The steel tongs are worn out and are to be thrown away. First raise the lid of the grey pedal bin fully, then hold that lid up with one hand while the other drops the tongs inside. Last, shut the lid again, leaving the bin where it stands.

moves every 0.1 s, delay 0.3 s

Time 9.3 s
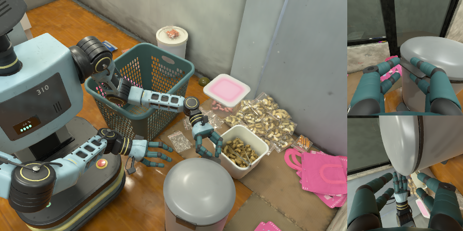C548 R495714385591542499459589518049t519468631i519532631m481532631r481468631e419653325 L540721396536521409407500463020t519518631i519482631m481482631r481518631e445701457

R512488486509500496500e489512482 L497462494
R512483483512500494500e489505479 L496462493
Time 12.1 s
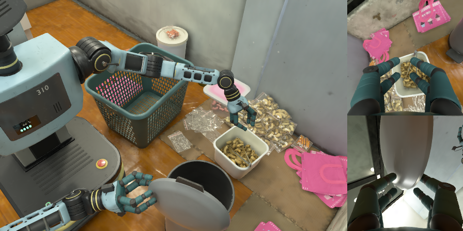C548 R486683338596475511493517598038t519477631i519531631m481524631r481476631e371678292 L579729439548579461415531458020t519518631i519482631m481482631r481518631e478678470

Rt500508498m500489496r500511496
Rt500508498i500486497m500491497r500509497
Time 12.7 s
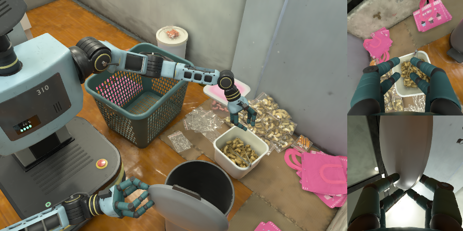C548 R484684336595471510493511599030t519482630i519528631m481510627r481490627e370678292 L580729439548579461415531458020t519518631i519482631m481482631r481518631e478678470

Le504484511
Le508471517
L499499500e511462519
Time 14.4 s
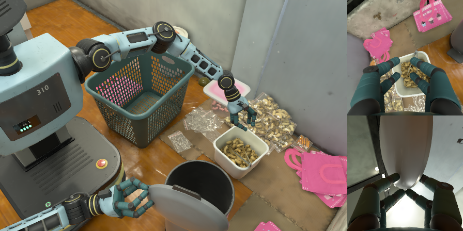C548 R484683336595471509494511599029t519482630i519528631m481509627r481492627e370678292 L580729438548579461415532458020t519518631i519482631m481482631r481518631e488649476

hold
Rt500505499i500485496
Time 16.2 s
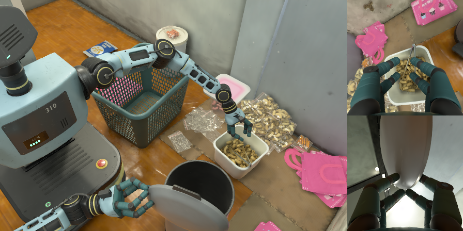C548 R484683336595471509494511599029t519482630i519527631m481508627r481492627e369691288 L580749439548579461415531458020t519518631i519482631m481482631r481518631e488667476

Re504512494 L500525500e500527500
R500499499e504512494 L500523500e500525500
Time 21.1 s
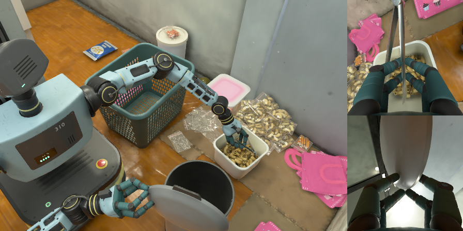C548 R485683336595471509494511599029t519482630i519527631m481508627r481492627e372702283 L579760436550579464417532454000t519505630i519492631m481494630r481506630e487683478

hold
hold
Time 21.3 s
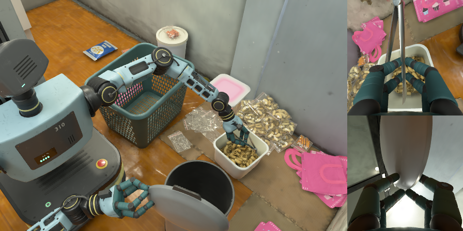C548 R485683336595471509494511599029t519482630i519527631m481508627r481492627e372702283 L579755436550579464417532454000t519505630i519492631m481494630r481506630e486679479

hold
hold
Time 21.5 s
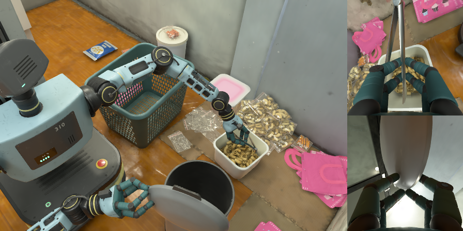C548 R485683336595471509494511599029t519482630i519527631m481508627r481492627e372702283 L579755436550579464417532454000t519505630i519492631m481494630r481506630e486678479

L497486496499502500500
L493472491498504501500
L489455486498506501500
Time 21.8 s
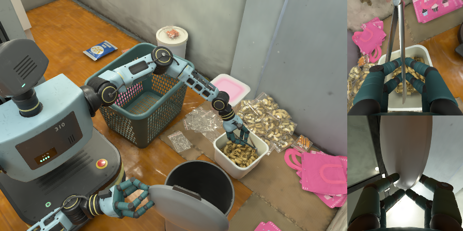C548 R485683336595471509494511599029t519482630i519527631m481508627r481492627e372702283 L579755436550579464417532454000t519505630i519492631m481494630r481506630e486678479

L486445482497507501500
L485439479497508502500
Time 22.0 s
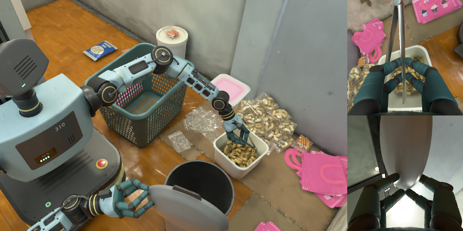C548 R485683336595471509494511599029t519482630i519527631m481508627r481492627e372702283 L578753435550579463416531455000t519505630i519492631m481494630r481506630e486678479

L484436478496509502500
L484435477496510502500
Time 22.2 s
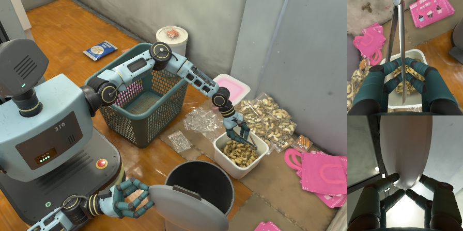C548 R485683336595471509494511599029t519482630i519527631m481508627r481492627e372702283 L577746433548579461415530457000t519505630i519492631m481494630r481506630e485673480

L484434477496510502500
L483435476496510502500
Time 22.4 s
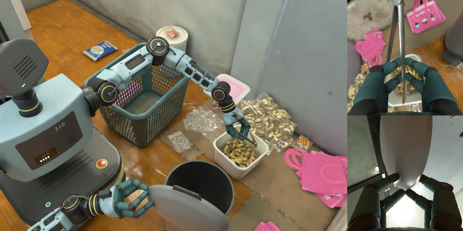C548 R485684336595471509494511599029t519482630i519527631m481508627r481492627e372702283 L574736429545578457413529460000t519505630i519492631m481494630r481506630e483668481

L480437474496510502500
L476441470495511503500
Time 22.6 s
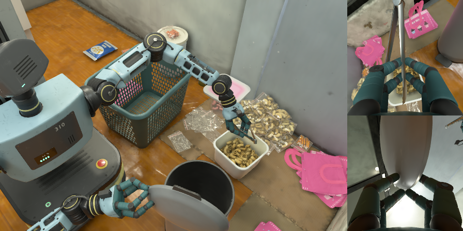C548 R485684336595471509494511599029t519482630i519527631m481508627r481492627e372702283 L571725425542578453411527465000t519505630i519492631m481494630r481506630e481664482

L472447465495513503500
L468455459494514503500
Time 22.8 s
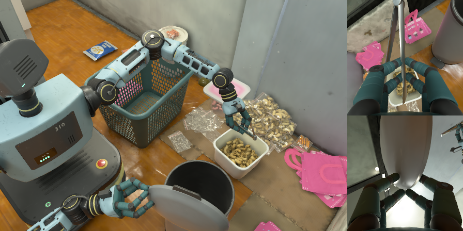C548 R485684336595471509494511599029t519482630i519527631m481508627r481492627e372702283 L569715421539577450408526469000t519505630i519492631m481494630r481506630e480662483

L464463455494514503500
L460473452494515503500
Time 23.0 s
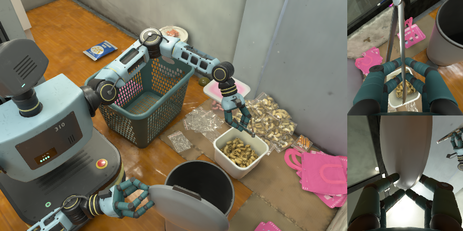C548 R485684336595471509494511599029t519482630i519527631m481508627r481492627e372702283 L565705416535576446406524474000t519505630i519492631m481494630r481506630e479660483

L457480450494515503500t500482490i500530480m500528481r500473483
L456486448493515503500e511513494
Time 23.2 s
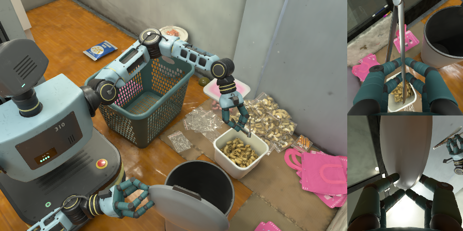C548 R485684336595471509494511599029t519482630i519527631m481508627r481492627e372702283 L559698410529575441404521481000t519505630i519492631m481494630r481506630e479660483

L455489447493515503500e514519492
L456492447493515503500e517522489
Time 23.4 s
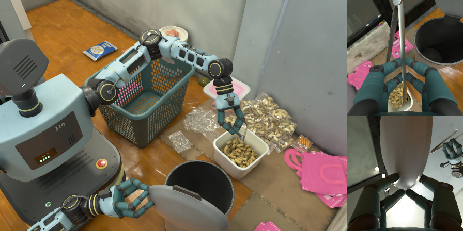C548 R485684336595471509494511599029t519482630i519527631m481508627r481492627e372702283 L553694401523574437403519488000t519505630i519492631m481494630r481506630e479661483

L456495448493515503500e516512487
L459505451494514503500e512498487
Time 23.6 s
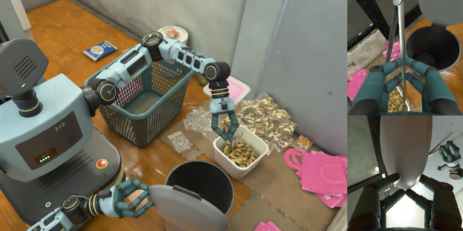C548 R485683336595471509494511599029t519482630i519527631m481508627r481492627e372702283 L545692393516572433402517495000t519505630i519492630m481494630r481506630e481663482

L462516455495512503500
L470532463496509502500
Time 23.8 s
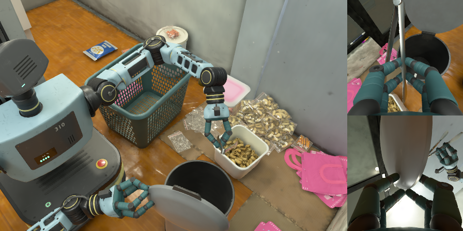C548 R485683336595471509494511599029t519482630i519527631m481508627r481492627e372702283 L538690384509570429401516503000t519505630i519492630m481494630r481506630e484666480

L478543473496506502500
L485551482497503501500
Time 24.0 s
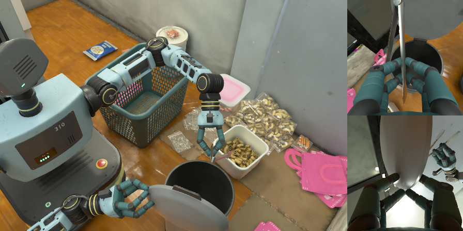C548 R485683336595471509494511599029t519482630i519527631m481508627r481492627e372702283 L531691376502568427402515511000t519505630i519492630m481494630r481506630e486666478

L490555488
L492555491
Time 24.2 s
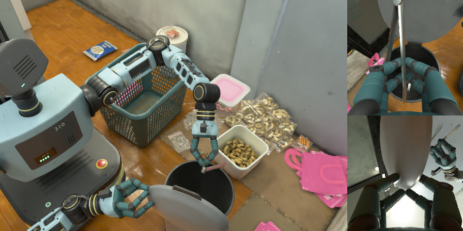C548 R485684336595471509494511599029t519482630i519527631m481508627r481492627e372702284 L526697370498567426402513515000t519505630i519492630m481494630r481506630e487663476

L493554493
L494546494
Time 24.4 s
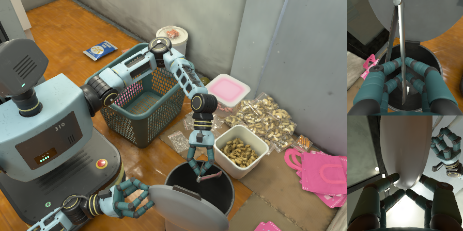C548 R485683336595471509494511599029t519482630i519527631m481508627r481492627e372702283 L524705367496566425402513517000t519505630i519492630m481494630r481506630e488664475

L495537495t500486493i500524487m500522487r500479489
L497522497t500495498i500508496m500508496r500493497
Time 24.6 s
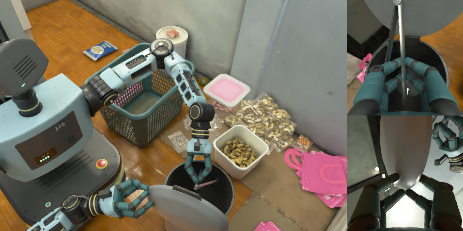C548 R485683336595471509494511599029t519482630i519527631m481508627r481492627e372702283 L523715365496566425402513517000t519505630i519492630m481494630r481506630e489665473

Lt500501500i500499500m500499500r500501500
L499503500t500503500i500497500m500497500r500503500
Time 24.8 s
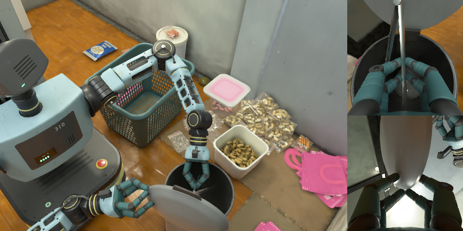C548 R485683336595471509494511599029t519482630i519527631m481508627r481492627e372702283 L522722364495565425402513517000t519505630i519492630m481494630r481506630e491666472

Lt500505500i500496500m500495500r500504500
Lt500514500i500487500m500486500r500513500
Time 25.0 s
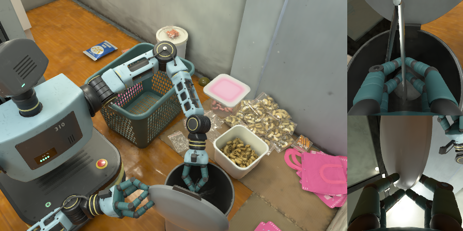C548 R485683336595471509494511599029t519482630i519527631m481508627r481492627e372702283 L521726363496565424402513517000t519506631i519491631m481493630r481507631e492666470

Lt500513500i500486499r500513500
Lt500509500m500491500r500509500
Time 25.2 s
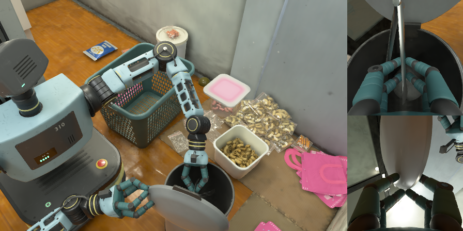C548 R485684336595471509494511599029t519482630i519527631m481508627r481492627e372702283 L521727363496565424402513517003t519508631i519489631m481491631r481509631e492666470

Lt500503500i500498500m500497500
hold
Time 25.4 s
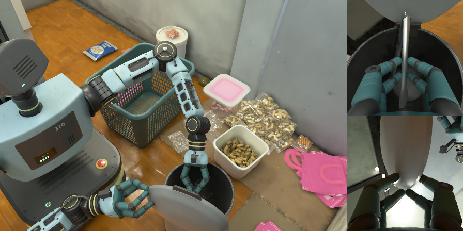C548 R485683336595471509494511599029t519482630i519527631m481508627r481492627e372702283 L521727363496565424402513517016t519515631i519483631m481485631r481515631e492666470

hold
Li500502500
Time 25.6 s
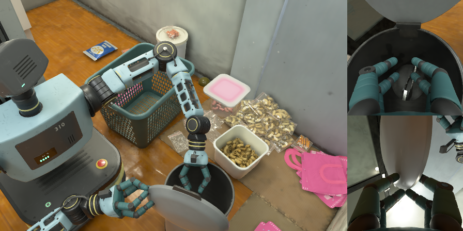C548 R485684336595471509494511599029t519482630i519527631m481508627r481492627e372702283 L521727363496565424402513517028t519521631i519476630m481479631r481521631e492666470

hold
Li500501500
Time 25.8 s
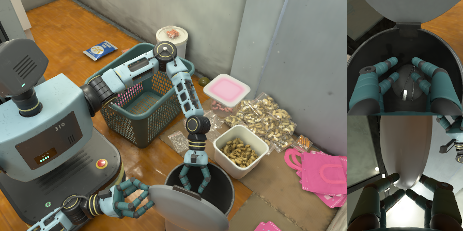C548 R485684336595471509494511599029t519482630i519527631m481508627r481492627e372702283 L521727363496565424402513517026t519521631i519478631m481479631r481521631e492666470

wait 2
R500499501499500500500t500503500i500493499 L503490506
R500499503498500501500t500501500i500501500 L506479513
R501498505496500501500t500498500i500502500m500502500r500498500 L509468521
R502498507495499502500t500496500i500504500m500505501r500495501 L509462524
